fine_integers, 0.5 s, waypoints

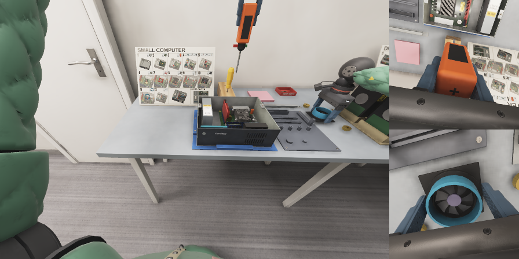R 752 -522 21, 0 0 -100, 99 12 0, 85. L 752 -82 372, 0 0 -100, -7 100 0, 42. Base. Camera 144 8 393, 74 11 -67, 15 -99 -1
75157,-52238,2139,-20774,-23530,26,8491,75175,-8194,37199,1154,-31365,41,4179,0,0,0

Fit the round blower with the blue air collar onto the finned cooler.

75167,-52274,3425,-20766,-23532,15,7517,89128,-6292,38485,1646,-31396,3,3154,6,-3,-5
